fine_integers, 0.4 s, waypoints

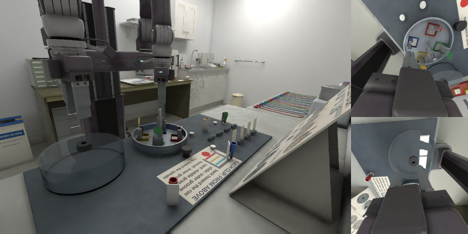R 385 -272 1001, 0 0 -100, -99 -11 0, 43. L 334 35 970, 0 0 -100, 70 -71 0, 0. Base. Camera 815 -388 1129, -65 68 -34, 71 70 3
38454,-27200,100136,23400,-20915,25,4327,33409,3515,96979,29052,11877,-11,0,0,0,0

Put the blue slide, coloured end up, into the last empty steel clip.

38437,-27199,100137,23403,-20916,25,4328,33358,3409,95604,29051,11878,-11,0,-10,23,1
